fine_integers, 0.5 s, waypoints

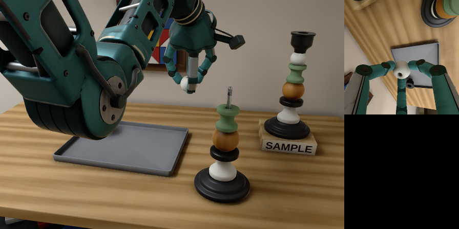R 608 -35 1045, 29 12 -95, -76 63 -16, 31, tips 0 -24 152, 21 12 152, -20 12 152. Base. Camera -19 -210 1249, 87 30 -40, 33 -95 1
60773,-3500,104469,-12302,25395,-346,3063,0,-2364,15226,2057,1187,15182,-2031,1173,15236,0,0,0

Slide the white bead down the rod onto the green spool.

51995,-13434,111014,-12457,25392,-334,1610,0,-1292,14824,771,396,14585,-646,381,14629,-1,0,0
